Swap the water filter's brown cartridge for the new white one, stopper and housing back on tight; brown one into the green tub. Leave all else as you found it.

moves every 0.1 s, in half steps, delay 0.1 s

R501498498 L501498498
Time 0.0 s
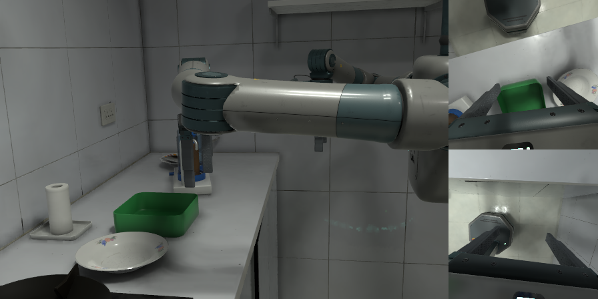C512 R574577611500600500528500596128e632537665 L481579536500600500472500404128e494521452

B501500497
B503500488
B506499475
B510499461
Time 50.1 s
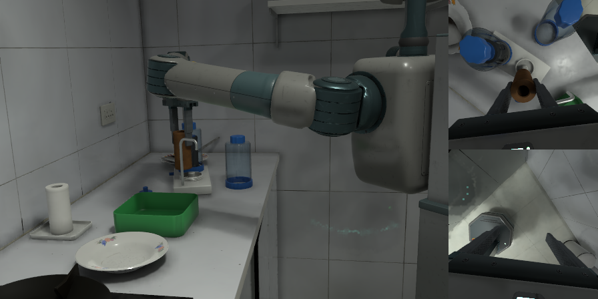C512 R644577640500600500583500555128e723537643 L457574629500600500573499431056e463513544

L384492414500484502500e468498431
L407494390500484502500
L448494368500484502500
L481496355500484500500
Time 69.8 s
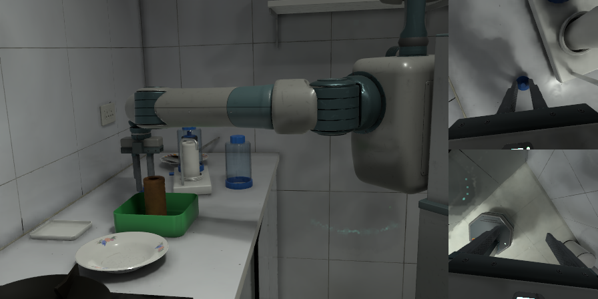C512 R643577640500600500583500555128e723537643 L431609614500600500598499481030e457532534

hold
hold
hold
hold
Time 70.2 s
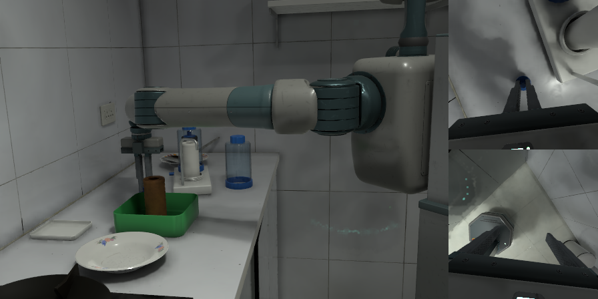C512 R644577640500600500583500555128e723537643 L431609614500600500598500481015e457532533

hold
L502478500502504500500
Re497504503 L506454501502506500500e501474504
L515416505502512500500
L527388510500514498500
L545372518500518498500
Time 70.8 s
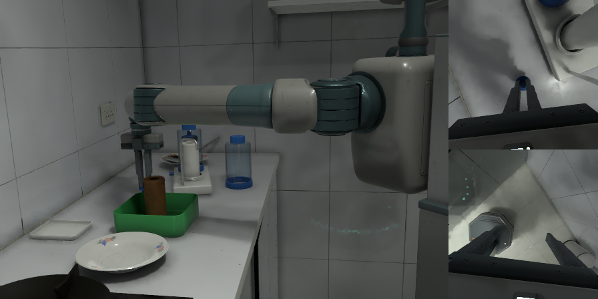C512 R643577640500600500583500555128e723538643 L431604615500600500598500479015e456529533

L559368526498520498500
L571370531498520500500e520436532
L580372535500520500500e523436536
L587380540500520500500e528436541
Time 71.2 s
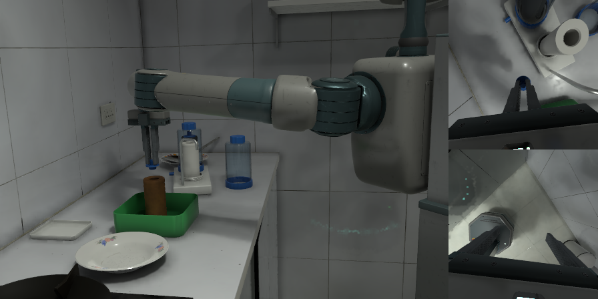C512 R643577640500600500583500555128e723538643 L439585618500600500595500469015e458519535

L596392544500522500500e533442546
L608416549500522500500
L612440552500520500500
L601466547500518500500
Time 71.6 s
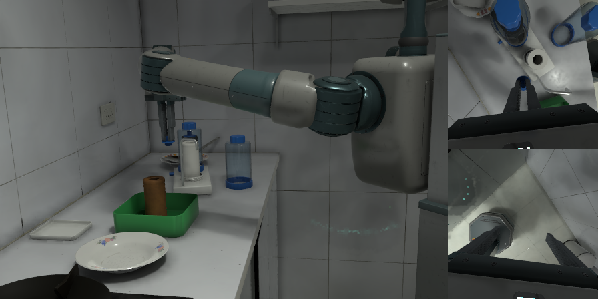C512 R644577640500600500583500555128e723538643 L453568625500600500591500459015e462510541

L580486537500514498500
L550496521
hold
hold
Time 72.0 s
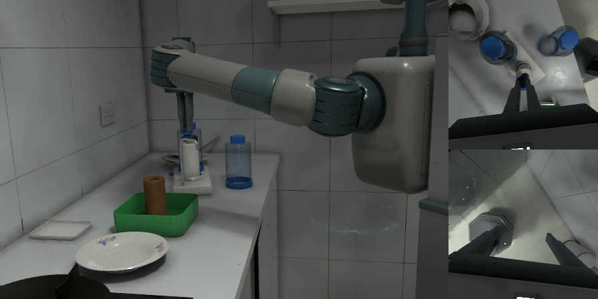C512 R644577640500600500583500555128e723538643 L467564632500600500587500451015e466508547

hold
hold
L502514498
L502530498
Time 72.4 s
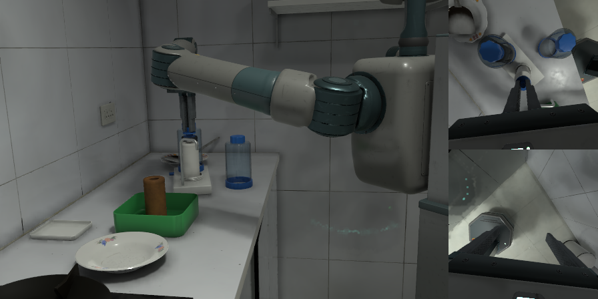C512 R644577640500600500583500555128e723538643 L468564632500600500587499451015e466508548

L502540498
L502540498
L500534498
L499532496e498510502
